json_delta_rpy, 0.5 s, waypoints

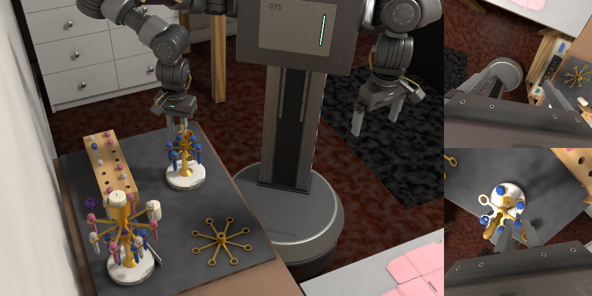R 407 -284 166, 0 0 -100, -5 -100 0, 27. L 420 249 312, 0 0 -100, 67 -74 0, 110. Base. Camera 1465 125 1116, -72 -19 -67, -25 97 0

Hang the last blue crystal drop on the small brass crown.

{"right": {"position": {"x": 18.7, "y": -102.5, "z": 4.7}, "rotation": {"roll": -0.1, "pitch": 0.1, "yaw": -0.1}, "grip": 0.27}, "left": {"position": {"x": -0.4, "y": 0.0, "z": 0.2}}, "base": {"forward": 0.3, "left": 0.0, "turn_left": 0.0}}
